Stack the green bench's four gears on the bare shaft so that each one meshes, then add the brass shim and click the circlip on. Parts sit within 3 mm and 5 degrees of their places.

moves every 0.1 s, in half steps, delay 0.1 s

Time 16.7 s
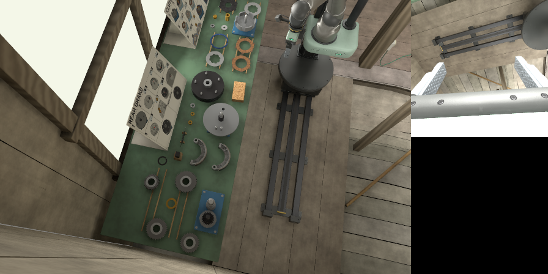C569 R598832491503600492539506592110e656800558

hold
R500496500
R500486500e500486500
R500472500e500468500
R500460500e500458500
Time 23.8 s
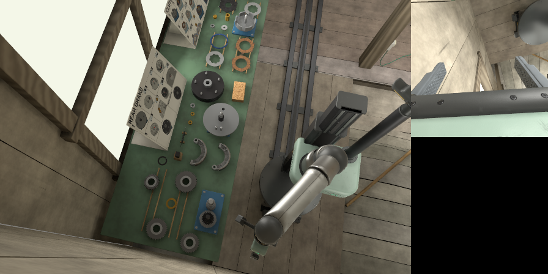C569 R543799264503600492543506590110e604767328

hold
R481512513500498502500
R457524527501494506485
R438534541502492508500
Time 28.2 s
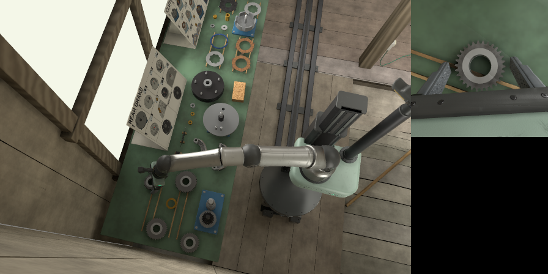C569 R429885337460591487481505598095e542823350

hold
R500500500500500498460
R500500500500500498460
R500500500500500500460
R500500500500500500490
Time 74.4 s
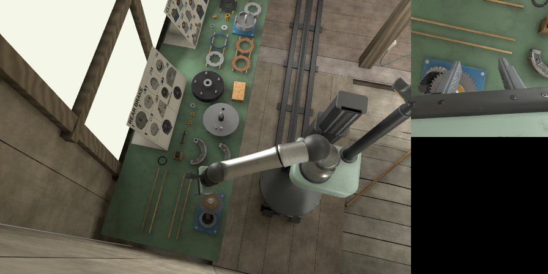C569 R481851326460592498495500600059e590770339

R422522574500530500500
R425530569500530500500
R427536568500530500500
R428542566500528500500
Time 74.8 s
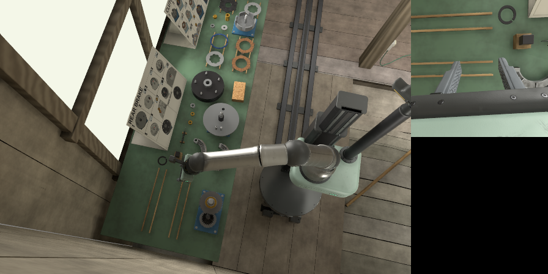C569 R466855340461592506516500599059e575780338

R429546568500528502500
R430548565500528502500
R435548562500528500500
R450558548500520500500
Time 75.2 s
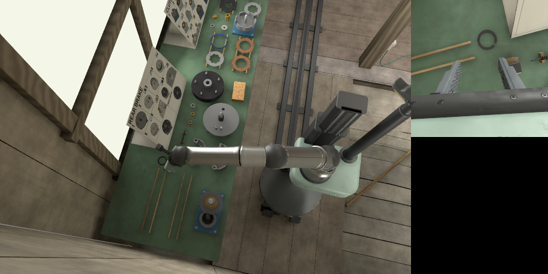C569 R448866357464592516541500591059e558796340

R468566529500512502500
R485554514500506502500
R497536503
R502518500
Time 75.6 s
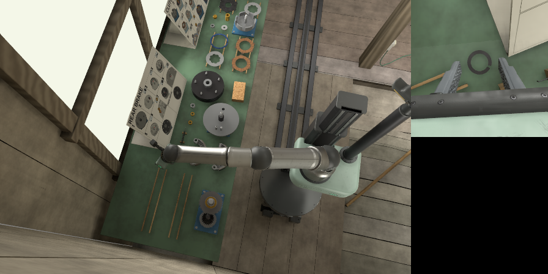C569 R441879365466592520551500586059e549809343

R500506498
hold
hold
hold
R496506501503494503500
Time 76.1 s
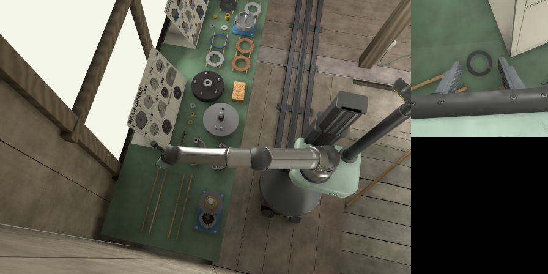C569 R441881365466592520551500586059e549809343

R490512502506488507500
R490516502506486507500
R492518502504488507500
R496518501
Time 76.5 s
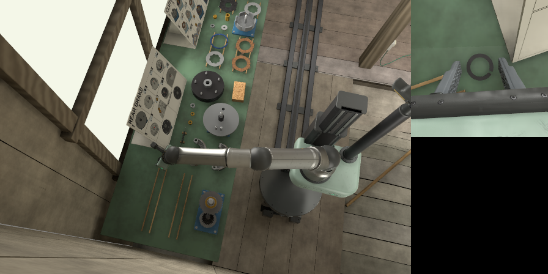C569 R439883365462590520546499589059e549809343

R498518500500498502500
hold
R500504500
hold
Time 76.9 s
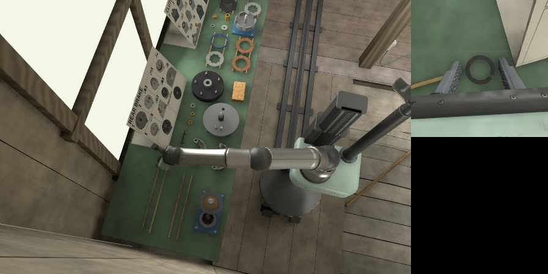C569 R439886365459589519542499591059e549809343

hold
R500502500500500500460
R500502500500500500460
R500502502502500500460
R500502502500500500490
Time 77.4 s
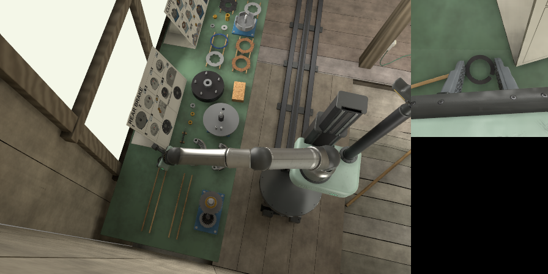C569 R439886365458589519541500591046e549809343

R500502500500500500490
R500502500500500498490
hold
hold
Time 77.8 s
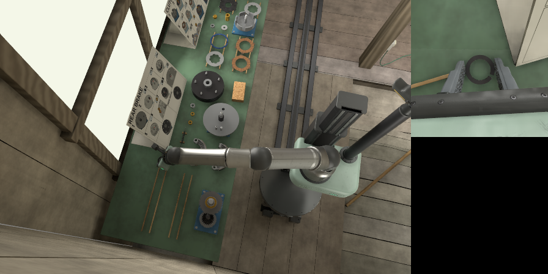C569 R439886365459589519541500591046e549809343

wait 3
R498492500
R500482500
R502470493
R508460482
